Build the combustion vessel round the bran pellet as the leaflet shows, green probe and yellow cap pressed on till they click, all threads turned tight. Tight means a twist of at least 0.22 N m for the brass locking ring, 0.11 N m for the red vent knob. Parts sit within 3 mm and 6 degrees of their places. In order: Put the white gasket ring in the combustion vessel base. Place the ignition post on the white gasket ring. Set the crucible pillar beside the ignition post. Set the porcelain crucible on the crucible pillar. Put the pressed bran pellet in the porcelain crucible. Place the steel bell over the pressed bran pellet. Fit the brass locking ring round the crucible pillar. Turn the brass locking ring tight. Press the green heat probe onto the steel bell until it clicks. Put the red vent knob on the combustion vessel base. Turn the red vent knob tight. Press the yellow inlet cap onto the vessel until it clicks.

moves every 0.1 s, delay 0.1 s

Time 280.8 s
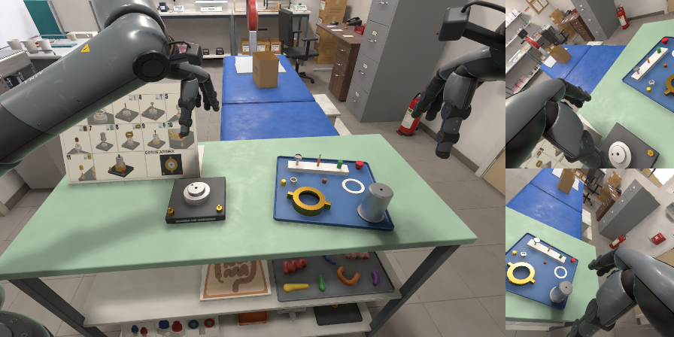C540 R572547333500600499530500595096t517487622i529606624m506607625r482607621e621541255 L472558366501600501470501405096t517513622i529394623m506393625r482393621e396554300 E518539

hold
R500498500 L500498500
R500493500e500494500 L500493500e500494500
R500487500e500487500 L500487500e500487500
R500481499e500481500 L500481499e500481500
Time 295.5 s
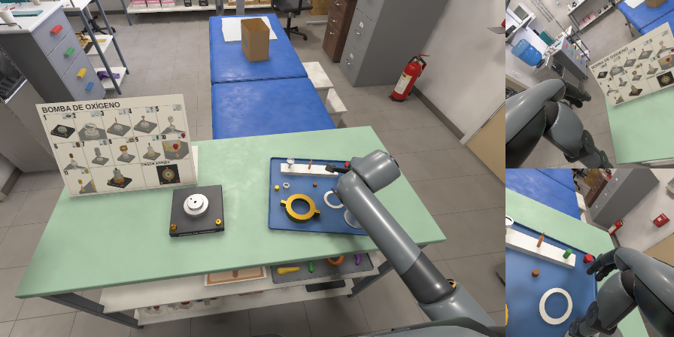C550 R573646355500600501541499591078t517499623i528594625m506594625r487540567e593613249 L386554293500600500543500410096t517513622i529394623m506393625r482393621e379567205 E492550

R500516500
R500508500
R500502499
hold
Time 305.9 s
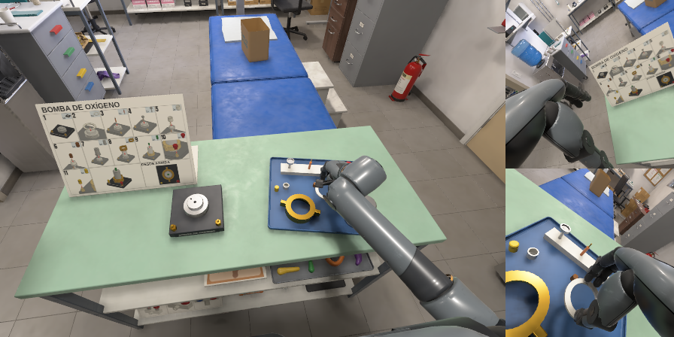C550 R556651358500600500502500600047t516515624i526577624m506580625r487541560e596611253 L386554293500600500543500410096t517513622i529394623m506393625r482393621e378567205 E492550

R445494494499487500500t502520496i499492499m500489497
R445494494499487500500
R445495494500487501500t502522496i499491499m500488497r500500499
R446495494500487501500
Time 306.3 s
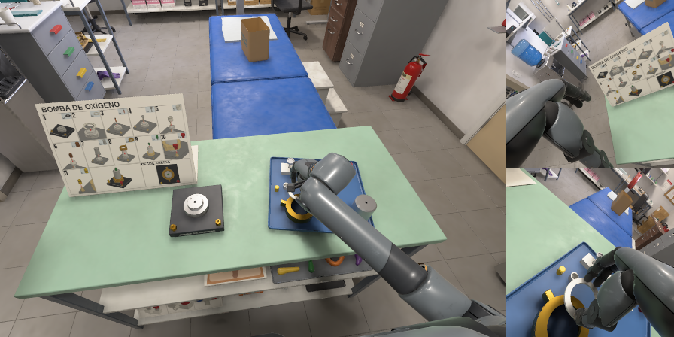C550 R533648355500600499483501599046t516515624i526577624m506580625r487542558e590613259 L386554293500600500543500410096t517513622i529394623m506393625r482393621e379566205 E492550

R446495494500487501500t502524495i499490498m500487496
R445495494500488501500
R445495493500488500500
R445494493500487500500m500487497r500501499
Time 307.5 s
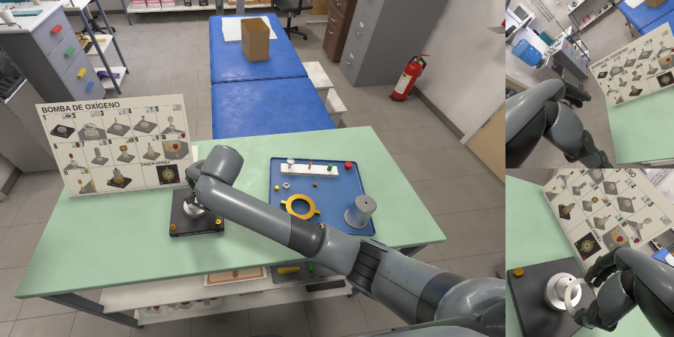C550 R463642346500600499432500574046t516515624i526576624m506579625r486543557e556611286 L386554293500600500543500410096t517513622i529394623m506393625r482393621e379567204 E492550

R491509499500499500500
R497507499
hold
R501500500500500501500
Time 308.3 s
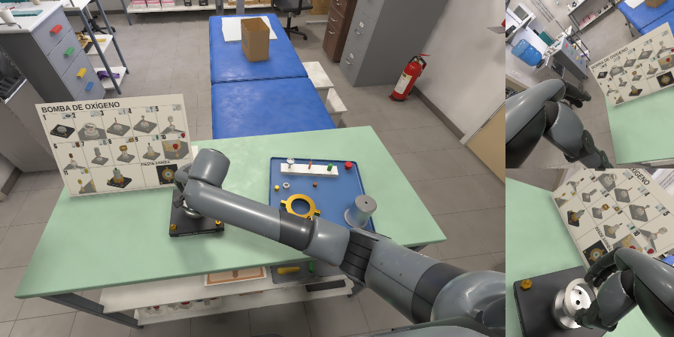C550 R456645345499600499430500571046t516515624i526576624m506579625r486543557e554609289 L386554293500600500543500410096t517513622i529394623m506393625r482393621e379567204 E492550

R501510500
R501510500
R500507500
R500504500e503497504
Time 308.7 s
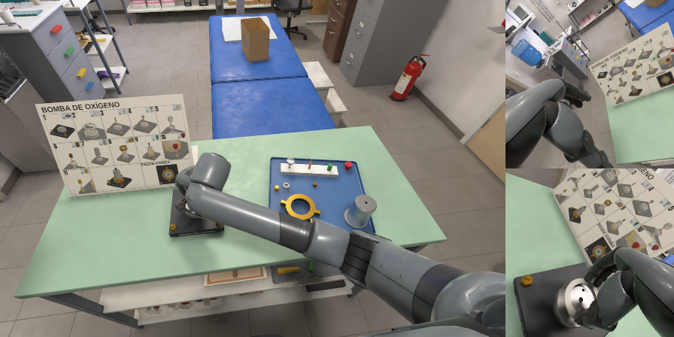C550 R457649346499600499430500571046t516515624i526576624m506579625r486543557e554610288 L386554293500600500543500410096t517513622i529394623m506393625r482393621e379567204 E492550

R500503500e504496505
R501504500
R500504500
R500505500e502497504
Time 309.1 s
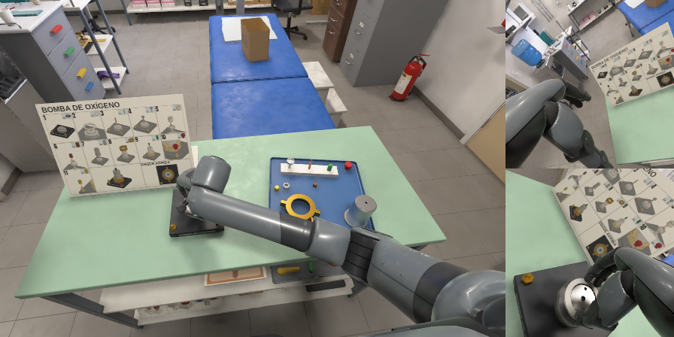C550 R457651346499600499430500571046t516515624i526576624m506579625r486543557e555609289 L386554293500600500543500410096t517513622i529394623m506393625r482393621e379567204 E492550

R500505500e503497504
R500504500
R500502500
hold
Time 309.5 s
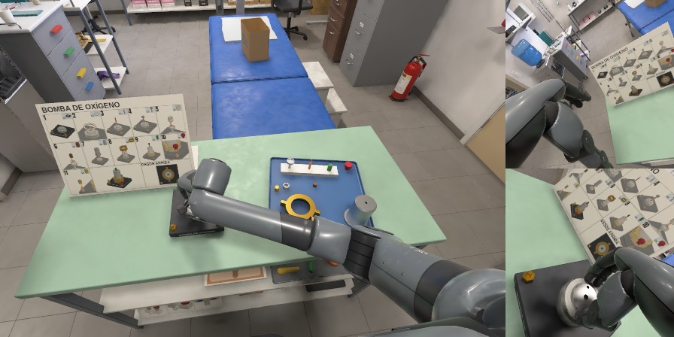C550 R457653346499600499430500571046t516515624i526576624m506579625r486543557e556608290 L386554293500600500543500410096t517513622i529394623m506393625r482393621e379567204 E492550

hold
Rt503522496i499492499m500489497
Rt502509499i500499500m500497499r500498504
Rt501495500i501508501m500505500r500498507
Rt501490500i501511500m500508500r500500507
Rt501488500i501511500m500509500r500500506
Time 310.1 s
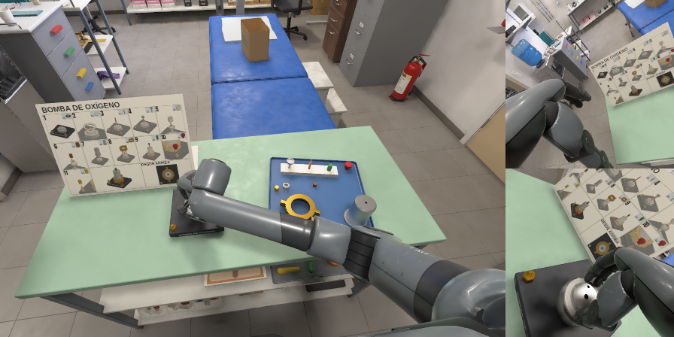C550 R457653346499600499430500571047t516515623i526578625m506580624r487541560e556608290 L386554293500600500543500410096t517513622i529394623m506393625r482393621e378567205 E492550

R500501500t500492500m500505500r500499504
Rt500498500i500502500
hold
hold
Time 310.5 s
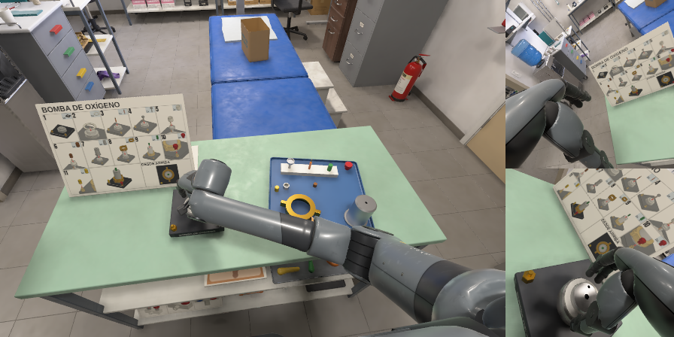C550 R457653346499600499430500571067t517505624i527588625m506588625r487540567e556608290 L386554293500600500543500410096t517513622i529394623m506393625r482393621e379567204 E492550

hold
R508491503
R517482507t500503500i500497500m500497500
R531484513500503500500t500508500i499492500m500492500
R544490518500505500500t500512500i499488500m500488500
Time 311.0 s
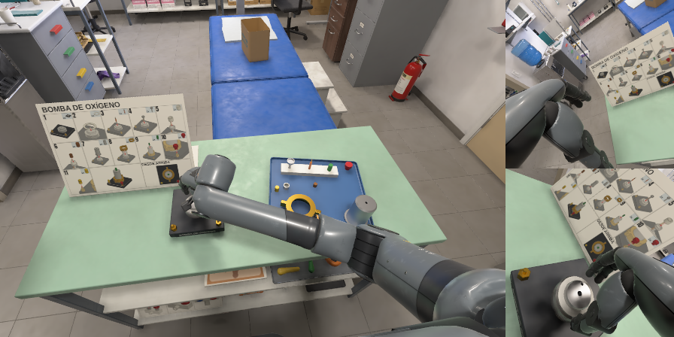C550 R460649347499600499430500571066t517506624i527588625m506588625r487540567e559608291 L386554293500600500543500410096t517513622i529394623m506393625r482393621e379567204 E492550

R550494521500505500500t500511500i499488500m500488500
R550495521500505499500t500510500i499488500m500488500
R549495520500505499500t500509500i499489500m500489500
R549495521500505500500t500509500i499495500m500495500
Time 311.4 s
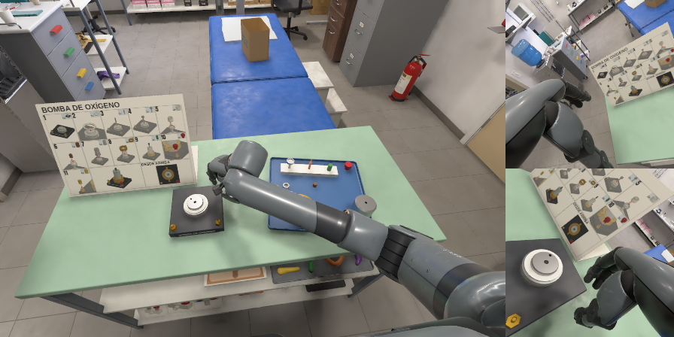C550 R480646356499600499435500576039t517518624i526573625m506573625r487540567e572607289 L386554293500600500543500410096t517513622i529394623m506393625r482393621e378567204 E492550

R549495521500505500500t500501499e530490497
R549495521500504500500t501511497i499493498m500493498r500500498
R550495521500505500500t500502500i500498500m500498500r500500499
R550495521500505499500t500507499i500496499m500497499r500500499
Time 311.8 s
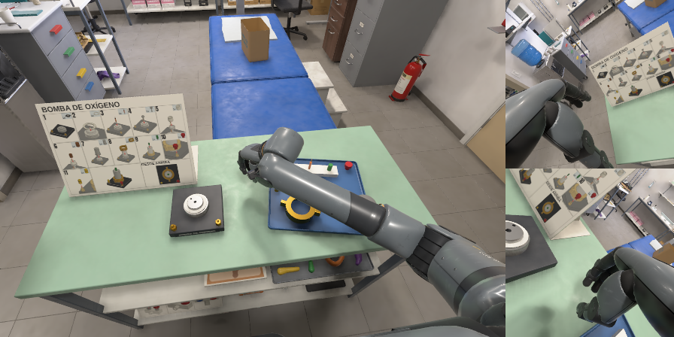C550 R502644365499600500441500580024t517526623i525567624m506567624r487540566e585603287 L386554293500600500543500410096t517513622i529394623m506393625r482393621e379567205 E492550

R549494520500505499500t499497501i500502501m500502501r500500501
R549495520500505500500t499498501
R550495521500504500500
R550495521500504500500i500501500
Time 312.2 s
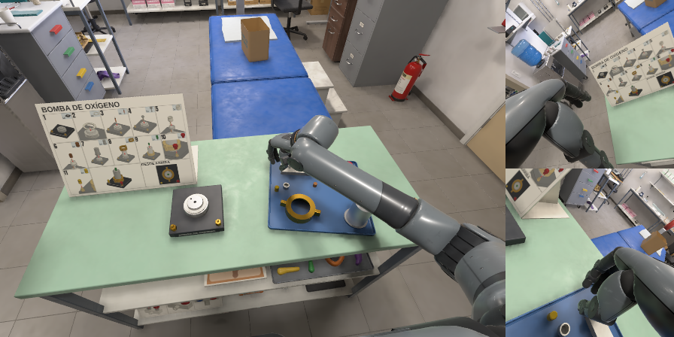C550 R523642374499600500447500585020t517528623i525565625m506565624r487540566e594598285 L386554293500600500543500410096t517513622i529394623m506393625r482393621e379567205 E492550

R549495520500505500500
R546496519500505500500
R540498517500504499500
R532501514500503499500
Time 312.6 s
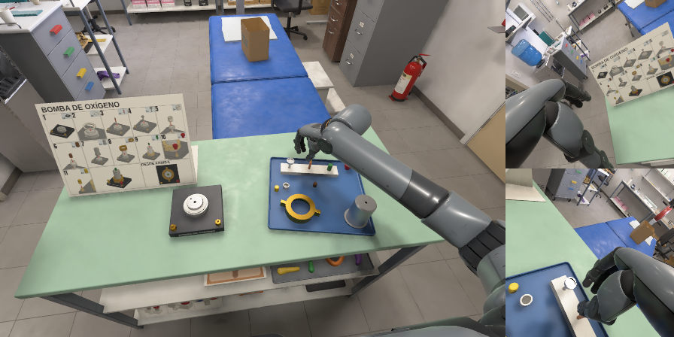C550 R544640383499600500453500588022t516527624i525566625m506566625r487540567e601593284 L386554293500600500543500410096t517513622i529394623m506393625r482393621e378567205 E492550

R520505509500502500500
R509509504
hold
R500502499
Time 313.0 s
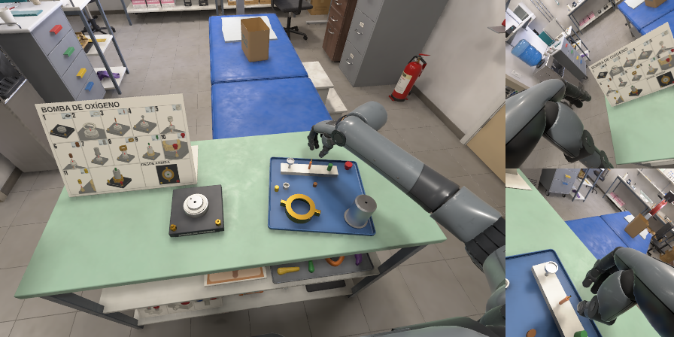C550 R554642388499600499455500589022t516527624i525566625m506566625r487540567e602591285 L386554293500600500543500410096t517513622i529394623m506393625r482393621e378567204 E492550

R500500499
hold
R500502500
R496509499
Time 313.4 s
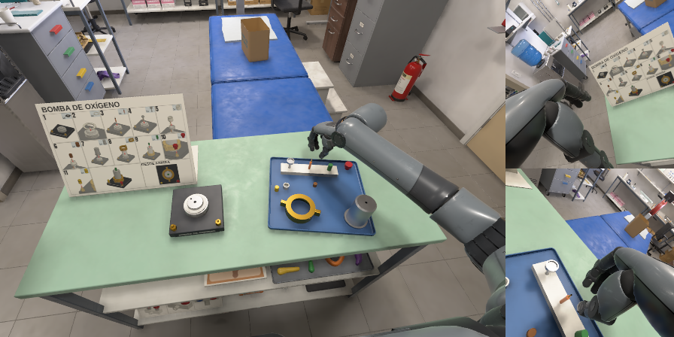C550 R554642387499600500455500589022t516527624i525566625m506566625r487540567e602591284 L386554293500600500543500410096t517513622i529394623m506393625r482393621e378567205 E492550

R492517497
R492520496
R494519497
R496517498
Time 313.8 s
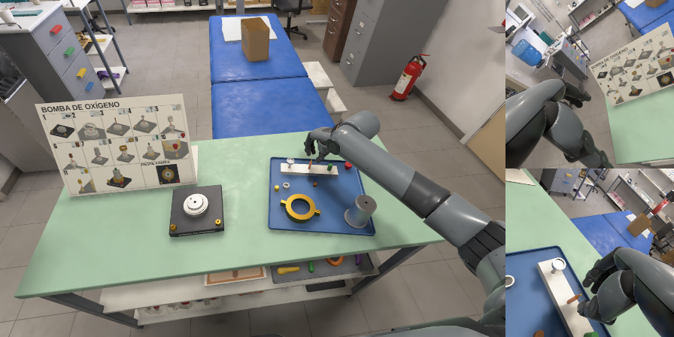C550 R552648386499600500455500589022t516527624i525566625m506566625r487540567e600594284 L386554293500600500543500410096t517513622i529394623m506393625r482393621e378567205 E492550

R499515500
R500512500
R499509500
R500505500
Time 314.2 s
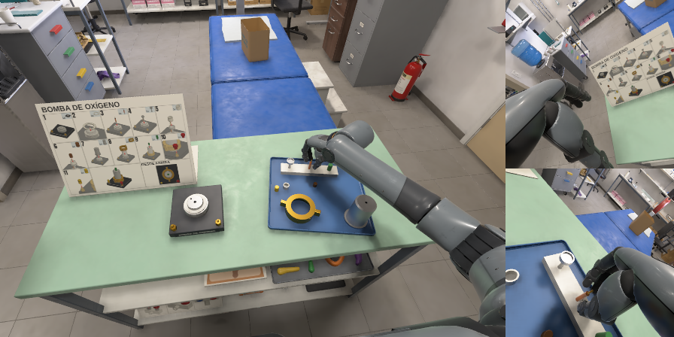C550 R551655386499600499455500589022t516527624i525566625m506566625r487540567e598596283 L386554293500600500543500410096t517513622i529394623m506393625r482393621e378567205 E492550

hold
hold
Rt500504500i500497500m500497500
Rt500506500i500495500m500495500
Rt500506500m500495500
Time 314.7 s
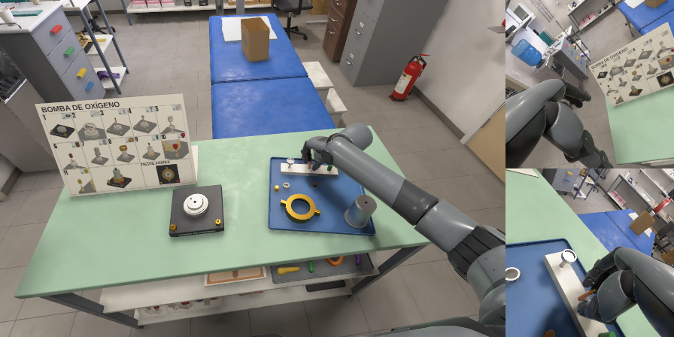C550 R551656386499600500455500589021t516528624i525566625m506565625r487540567e597597283 L386554293500600500543500410096t517513622i529394623m506393625r482393621e378567205 E492550

Rt500505500i500495500m500495500
Rt500505500i500495500m500495500
Rt500505500i500495500m500495500
Rt500505500i499494500m500494500
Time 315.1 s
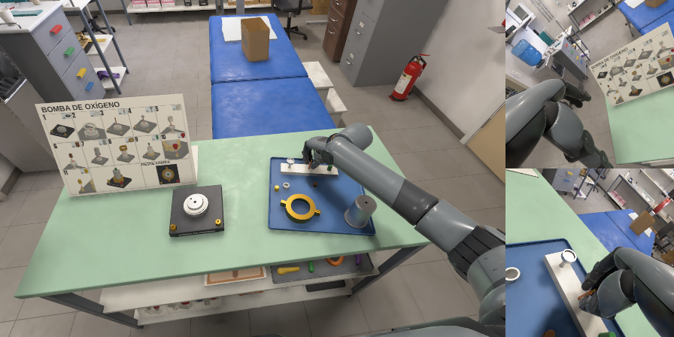C550 R551656386499600500455500589008t517535624i525559625m506559625r487540567e597597283 L386554293500600500543500410096t517513622i529394623m506393625r482393621e378567205 E492550

Rt500505500i499494500m500494500
Rt501503499i500498499m500499499
Rt501506497i500498498m500500498r500500498
Ri500498498r500500497
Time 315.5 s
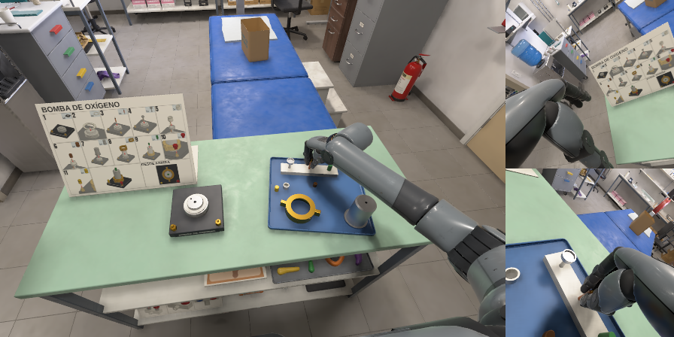C550 R551656386499600500455500589000t516538624i524556626m506553625r487540567e597597284 L386554293500600500543500410096t517513622i529394623m506393625r482393621e378567205 E492550

Rt501507498i500495498m500497499
Ri499494499r500500497
Rr500500497
hold
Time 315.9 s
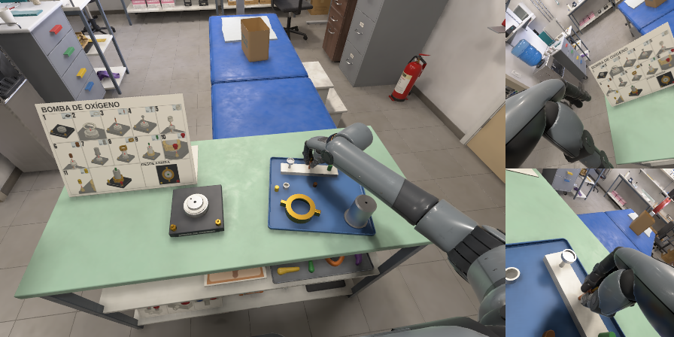C550 R551656386499600500455500589000t516540623i524556625m506552623r487540563e597597283 L386554293500600500543500410096t517513622i529394623m506393625r482393621e378567205 E492550

Ri499494498m500499500r500500497
Rr500501498
R500498500r500501498
R500489500
